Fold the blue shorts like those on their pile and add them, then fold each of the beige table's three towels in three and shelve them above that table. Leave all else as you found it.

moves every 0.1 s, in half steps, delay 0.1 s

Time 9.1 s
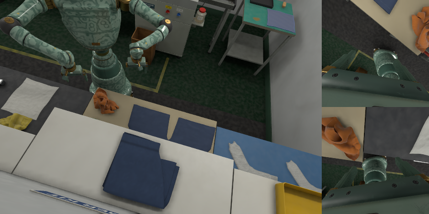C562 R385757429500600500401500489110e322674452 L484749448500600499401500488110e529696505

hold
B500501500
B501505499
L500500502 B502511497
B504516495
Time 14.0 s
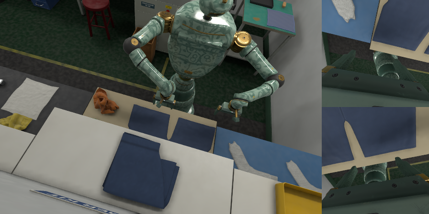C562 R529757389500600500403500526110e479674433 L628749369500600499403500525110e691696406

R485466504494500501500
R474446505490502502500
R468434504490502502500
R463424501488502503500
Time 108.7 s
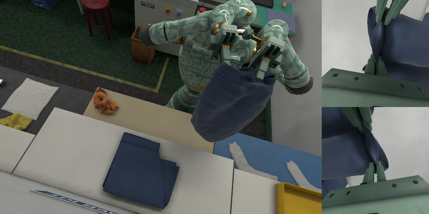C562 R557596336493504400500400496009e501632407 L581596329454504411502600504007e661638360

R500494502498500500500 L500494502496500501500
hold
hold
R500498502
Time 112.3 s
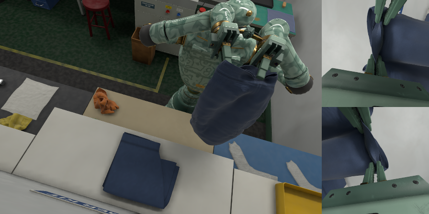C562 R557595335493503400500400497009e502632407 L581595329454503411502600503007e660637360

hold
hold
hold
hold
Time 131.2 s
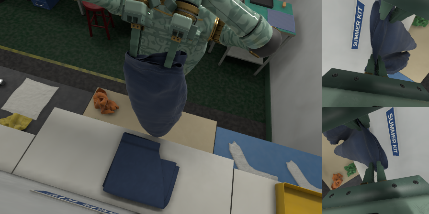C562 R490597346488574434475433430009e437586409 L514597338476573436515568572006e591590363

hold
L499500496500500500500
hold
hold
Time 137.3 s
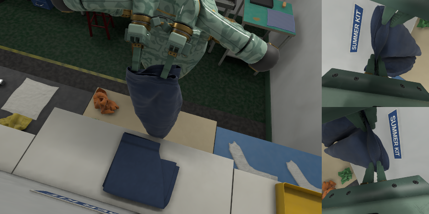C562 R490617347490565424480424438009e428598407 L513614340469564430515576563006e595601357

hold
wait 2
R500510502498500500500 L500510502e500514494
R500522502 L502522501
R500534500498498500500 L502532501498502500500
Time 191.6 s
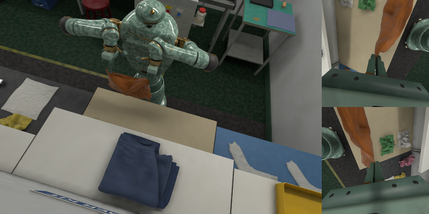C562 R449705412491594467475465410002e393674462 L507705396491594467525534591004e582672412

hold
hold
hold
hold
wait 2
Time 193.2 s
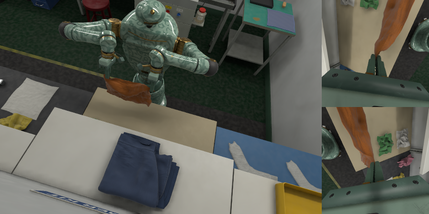C562 R444714407489592463475462411002e389682461 L509714389490593464525537589004e585680409

R481528484496500501500 L505528480496500501500
R484526486496500501500 L505526480496500501500
R487522489496500501500 L506522482496500501500e508530492
R490516492496500501500 L505516488
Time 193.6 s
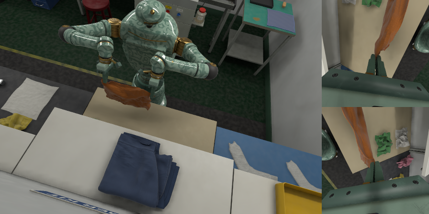C562 R440720404489591461475460412002e386688461 L510720384489591461525541588004e586685407

R492510494 L502510493498500500500
R496506499
L500500500
hold
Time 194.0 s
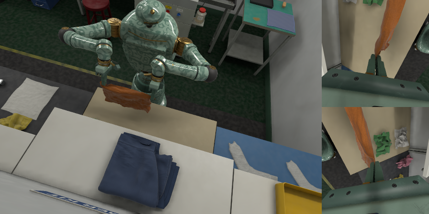C562 R438723402489591460475458413002e385691461 L510723382489591460524542587004e587689406

hold
hold
hold
B500502500
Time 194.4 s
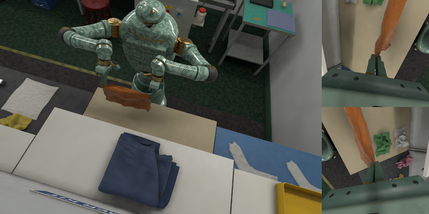C562 R438723402489591460475458413002e385691461 L510723382489591460524542587004e587689406

B502511500
R502498500 B504524500
B506536499
B507547499
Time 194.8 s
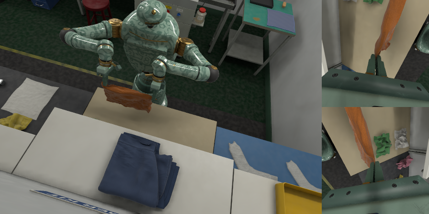C562 R442723400489591459475458413002e390691459 L514722380489591459525542587004e591689404

B508555499
B509559499
L502500500 B510561499
B510560499
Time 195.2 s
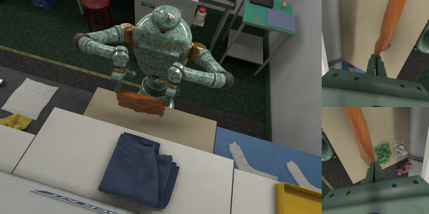C562 R463723391489591460475458413002e410691450 L535723371489591460525542587004e612689395

B509555499
B507548500
B506538500
B504526500
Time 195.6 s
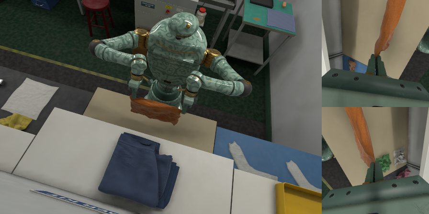C562 R485723381488591460475458413002e432691440 L557723360488591460525542587004e633689385

B502513500
hold
hold
hold
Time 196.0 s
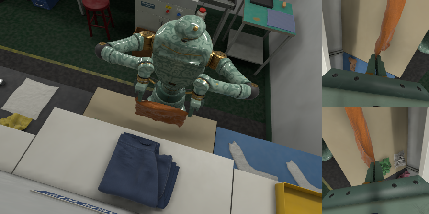C562 R492723378488591460475458413002e439691437 L563723357488591460525542587004e640689382

hold
hold
hold
hold
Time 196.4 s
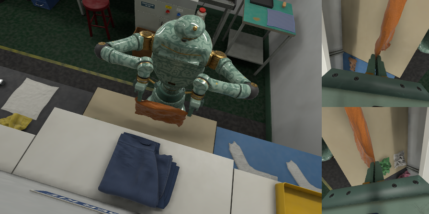C562 R491723378488591460475458413002e438691437 L563723357489591460525542587004e640689382

hold
hold
hold
hold
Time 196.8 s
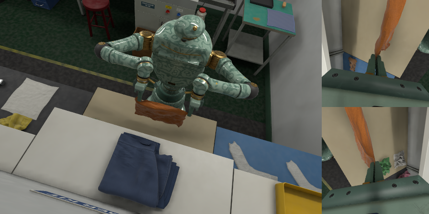C562 R491723378488591460475458413002e438691437 L563723357489591460525542587004e640689382

hold
hold
R497498486498500500500 L497500486498500500500
R491500471496500501500 L493500471496500501500
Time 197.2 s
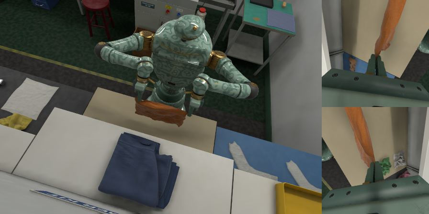C562 R491723378488591460475458413002e438691437 L563723357489591460525542587004e640689382

R486502454494500501500 L489504455494500501500
R484504444492500502500 L486508446492500502500
R483504440490498502500 L485512442489500505500
R483508440488498503500 L485516442489500505500
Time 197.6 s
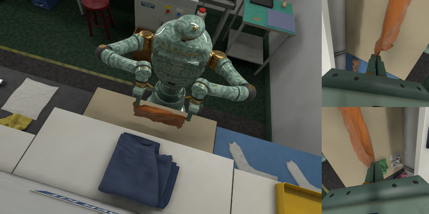C562 R488723369488589457475455414002e440694434 L561724349488589457525545586004e637692380

R482512445488500503500 L486520444488500503500
R485514448488500503500 L485524448488498503500
R486516454488500503500 L489526455491500504500
R488522460490500502500 L490530461491500504500
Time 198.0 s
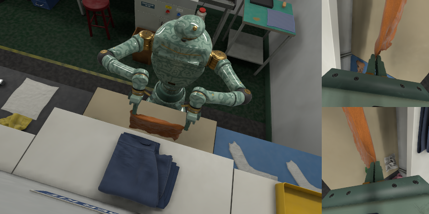C562 R485726357486586451477449417002e442700431 L558728336486586450523551583004e634699378

R489534466492500502500 L491542463492500502500
R490546469494500501500 L492552469494500501500
R493552479494498501500 L495554479494500501500
R499550494 L499550494
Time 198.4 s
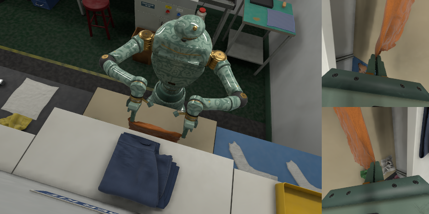C562 R482734349485583446477444420002e443707429 L556737328485583447522555580004e632706376

R504544517 L506544517
R509540537 L511540534
R513538550 L514536546
R512538557 L515536552
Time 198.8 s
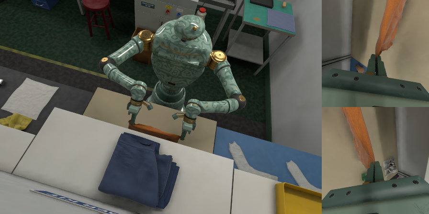C562 R483744351485582445478443421002e441713431 L556747330485582445522557579004e635712377

R514538554 L517534549
R513538550502502500500 L514534546502500500500
R513538550504502499500 L514534546
R515536550504500499500 L514534546504500499500
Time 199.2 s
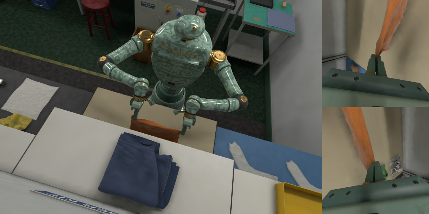C562 R486752362485582445478443421002e437717436 L559755341484582445522557579004e640716379

R515536550 L514532546
R512536548504500501500 L512532546504500499500
R512536548 L514532546504500499500
R515536550504500499500 L514532546504500499500
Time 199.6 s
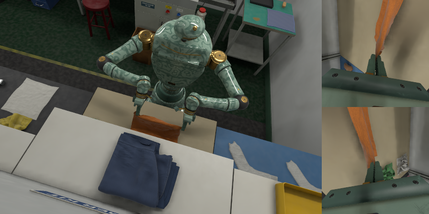C562 R489760373485583447478445420002e435720439 L562762350485583447522555580004e643719380

R515534550504500499500 L514532546
R512536548504500499500 L511534545504500499500
R512538548504500499500 L513534542503500497500
R512540548506500499500 L513534544505500497500
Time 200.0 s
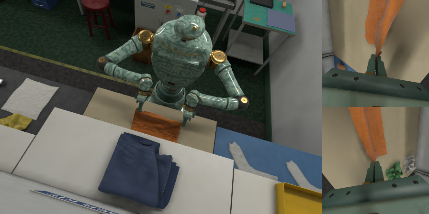C562 R491768383486585449477447418002e434723441 L565770360485585449523553582004e645722382

R514540548506500499500 L513534544506498499500
R514540546506500499500 L513536544506498499500
R512540546 L513536542504500499500
R512540546504500499500 L511536543504500499500
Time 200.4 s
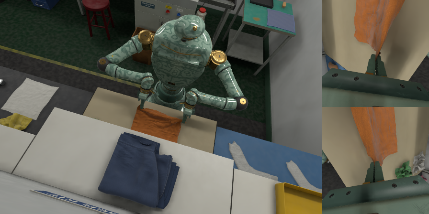C562 R494777393487587452477450417002e434728443 L567777369487587452523550584004e646726383

R513542544506500499500 L511538543506500499500
R512542540506500499500 L512542540506500499500
R509540537506500499500 L511540536506500499500
R508536533506500499500 L508536533
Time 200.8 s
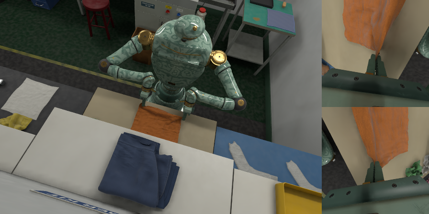C562 R497786403487588455476453415002e434734446 L570786378487588455523547585004e647731385

R506528525 L506526523504500499500
R504520515502500500500 L504518517
R502510508 L504510509
R500502502
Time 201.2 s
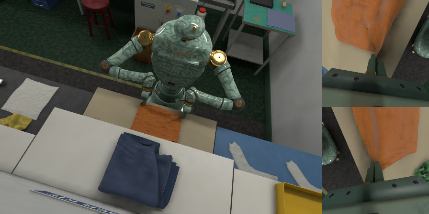C562 R498792408488590457476456414002e435738448 L571792383488590458524544587004e647735386

hold
hold
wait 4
R499496502504500499521 L499494502503500497519
R497494505508500498524 L499490504507500496523
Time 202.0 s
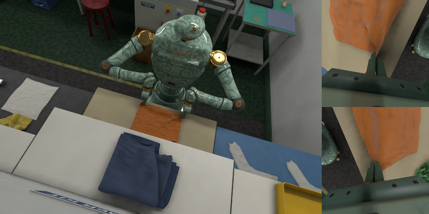C562 R498793408488590458476456413007e435738448 L571793384488590458524544587004e647736386

R499490511510500498500 L500488508509500496500
R502486516514500497505 L503486514514500497504
R504482515515500496500 L506482515515500496500
R505480513515500496503 L505480513515500496503
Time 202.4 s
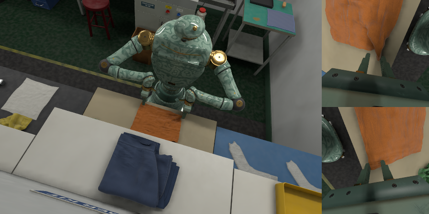C562 R498790411491593466475464410031e434736447 L572790386491594466525535590031e646733385

R502478510515500496500 L502478510515500496500
R501478506514500497503 L501478506514500497503
R500476502512500497500 L500478502513500495500
R500476502512500497500 L500476500511500495500
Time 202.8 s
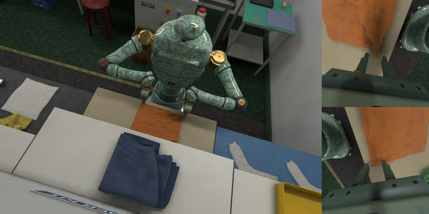C562 R499786412493597476474475407037e433731445 L572786387493597476526525593037e646728383

R500478500512500497500 L498476500512500497500
R500480498510500498503 L500480500510500498503
R500484498508500498500 L500484498508500498500
R502488500506500499500 L500488498
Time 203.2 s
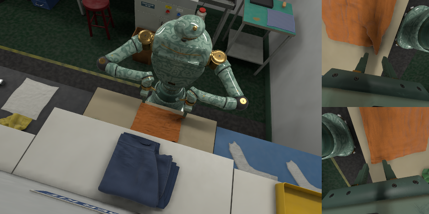C562 R499781412495598483473483405040e433726444 L572781387496599483527517595040e645724382

R510490498504506499500 L498488492502494500500
R517488494502512500500 L497488482502488501500
R528484489501518498500 L495484472504480501500
R535480485503524495500 L493478465504474501503
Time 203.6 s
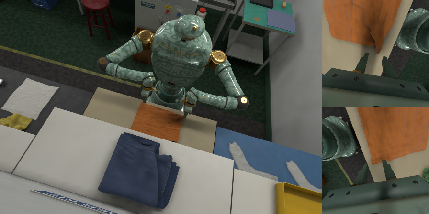C562 R501779411495599486468485407040e434724440 L571779384496599486521515597040e645722382

R541478483503528495500e534482454 L492474459502472501500
R543476483503530497503e539480453 L492474459503470503500
R547476482503532497500 L492476459505470503500
R547476482503532495500 L490478459504468501500
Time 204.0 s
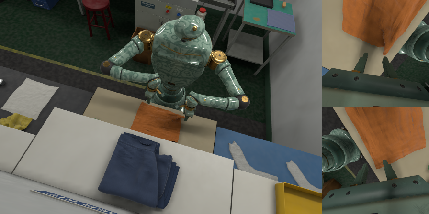C562 R510774407495599489448489415043e442720431 L570773376498599488500512599043e644717380

R546480484503530495500 L490482461504468501500
R547482484501530496500 L490482461502470501500
R549484483501530496500 L493484465503470503500
R547486484503530495500 L493488465503470503500
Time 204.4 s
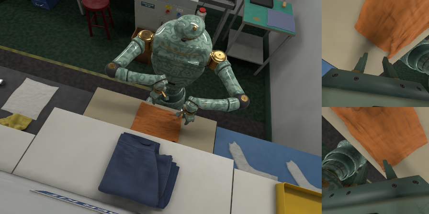C562 R521770403496600492430491430043e451713422 L568770367499600492477508597043e641714379

R547488484503530495500 L491490465504468501500
R547492484503530495500 L490492468504468501500
R547494484501532496500e542496477 L490496469502470501500
R548498486501532496500 L493498471502470501500
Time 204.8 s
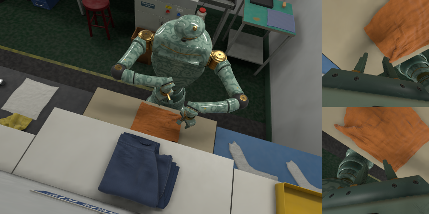C562 R531768399497600495415495447043e460709416 L566768360499600495455504589043e637711378

R550500485501530498500 L491500471502468501500
R550498485501530498500 L491500471500468500500
R550498485501532498500 L493500473500468500500
R548500486501532498500 L491500473500470500500
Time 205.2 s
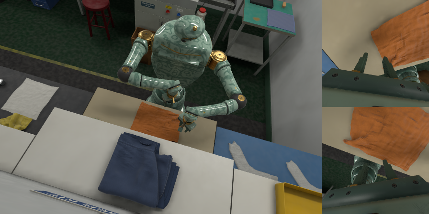C562 R541768396498600497405497469043e471708412 L564768353500600496435503576043e634710377

R548500486501530498500 L491502473502470500500
R548498486500530498500 L492504475502468500500
R550498485500530498500 L492506477500468502500
R550498485501532498500 L490506478500470502500
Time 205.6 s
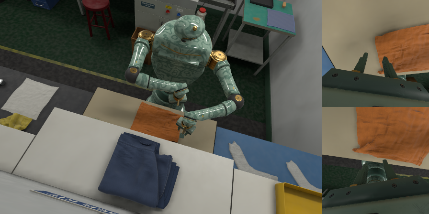C562 R552768392498600498400498492043e481705409 L562769348501600498419502559043e629709376

R550500487501532498500e550502493 L491508480502470500500
R550500487501530498500 L491510480502470500500
R546498488500526498500 L492510484500472500500
R541498490500524498500 L495510487500476500500
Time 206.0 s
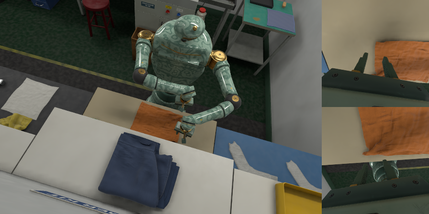C562 R562768389499600500401499515043e492704407 L560771343501600500408501539043e625710375

R529498493500518498500 L496508491500482500500
R519500495500512500500 L496506493500486500500
R510500498500506500500
hold
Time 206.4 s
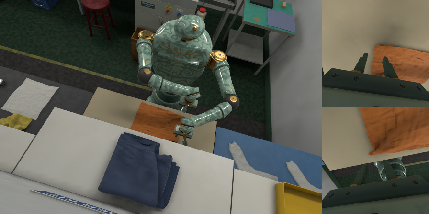C562 R568768387499600500404499526043e500703407 L559773341501600500404501527043e623710375

R500498502
hold
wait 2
R506510499 L498506500
R512522499500500500497 L496516499500500500497
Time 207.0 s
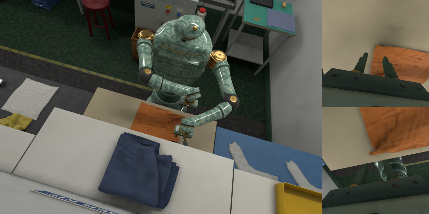C562 R569768387500600500404500527043e500704407 L559773341501600500404501527043e622710375

R516534498 L496526499
R518544497500500498497 L496532499
R518550497 L494538500499500502500
R515554500 L494542500499500502497
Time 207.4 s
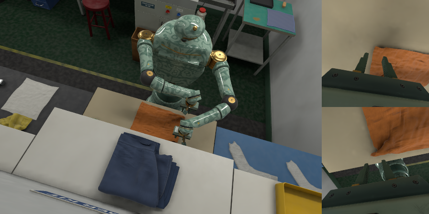C562 R572775387500600500404500527037e503708407 L558778340501600500404501527040e621713374

R508556500 L496546501
R504556501 L498546500
R500552500 L498544500
R500544500 L499538502
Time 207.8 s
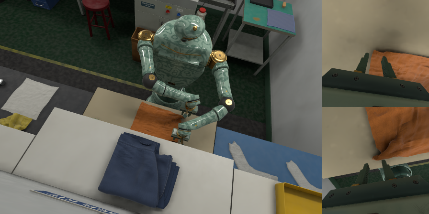C562 R574787387500600500404500527037e506716408 L557788340500600500404500527037e620719375

R500534502 L500528500
R500524502 L500520502
L500510502
R498504500
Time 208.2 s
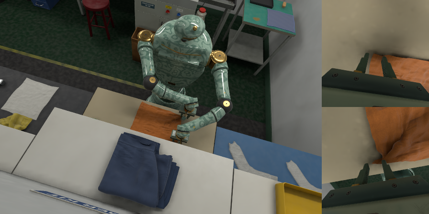C562 R574795387500600500404500527037e507722408 L557795340500600500404500527037e619723375

hold
hold
L500500500
L500502500
R500502500 L500504500
